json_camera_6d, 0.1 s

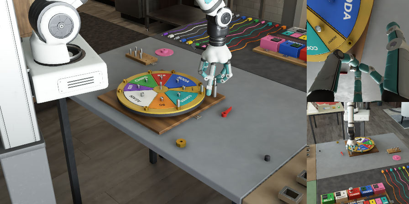R 230 -78 1455, 2 87 50, 100 0 -4, 8, tips 0 -12 132, 100 -32 139, 6 8 131, -8 11 134, -99 -33 139. Base. Camera 725, -2 -87 -50
{"arm": {"position": [0.230, -0.078, 1.455], "rotation": [0.036, -0.499, 0.866, 0.999, -0.003, -0.044], "gripper": 0.008, "thumb": [0.000, -0.012, 0.132], "index": [0.100, -0.032, 0.139], "middle": [0.006, 0.008, 0.131], "ring": [-0.008, 0.011, 0.134], "little": [-0.099, -0.033, 0.139]}, "base": [0.000, 0.000, 0.000]}

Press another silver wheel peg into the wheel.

{"arm": {"position": [0.228, -0.093, 1.447], "rotation": [0.036, -0.500, 0.865, 0.999, -0.004, -0.043], "gripper": 0.005, "thumb": [0.000, -0.009, 0.130], "index": [0.098, -0.032, 0.140], "middle": [0.006, 0.008, 0.131], "ring": [-0.007, 0.009, 0.132], "little": [-0.099, -0.032, 0.140]}, "base": [0.000, 0.000, 0.000]}
